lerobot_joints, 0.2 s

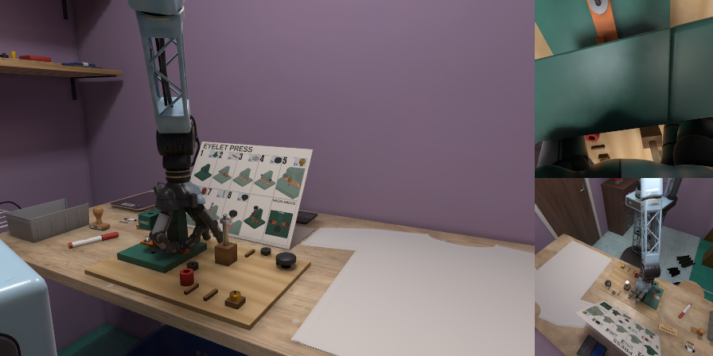R joints -33 60 10 85 -15 36 52, 639 484 40, 0 0 -100, 100 -3 0, 11, tips 0 -20 158, 30 100 174, 0 14 160, -30 105 172. Torso joints 695. Base. Camera 140 -244 405, 73 65 -21, 66 -75 0
{"j1.pos": -33.4, "j2.pos": 60.3, "j3.pos": 9.8, "j4.pos": 84.9, "j5.pos": -14.6, "j6.pos": 36.3, "j7.pos": 52.0, "grip.pos": 7, "thumb_x.pos": 0.0, "thumb_y.pos": -19.9, "thumb_z.pos": 158.3, "index_x.pos": 30.3, "index_y.pos": 100.4, "index_z.pos": 173.7, "middle_x.pos": 0.0, "middle_y.pos": 14.4, "middle_z.pos": 160.1, "ring_x.pos": -30.3, "ring_y.pos": 104.7, "ring_z.pos": 172.0, "t1.pos": 694.5, "forward.pos": 0.0, "left.pos": 0.0, "turn_left.pos": 0.0}

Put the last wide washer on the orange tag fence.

{"j1.pos": -33.3, "j2.pos": 59.6, "j3.pos": 9.9, "j4.pos": 85.5, "j5.pos": -14.6, "j6.pos": 36.3, "j7.pos": 52.0, "grip.pos": 9, "thumb_x.pos": 0.0, "thumb_y.pos": -21.9, "thumb_z.pos": 158.3, "index_x.pos": 30.3, "index_y.pos": 100.0, "index_z.pos": 173.9, "middle_x.pos": 0.0, "middle_y.pos": 16.4, "middle_z.pos": 160.1, "ring_x.pos": -30.3, "ring_y.pos": 104.3, "ring_z.pos": 172.2, "t1.pos": 694.6, "forward.pos": -0.1, "left.pos": 0.0, "turn_left.pos": 0.0}
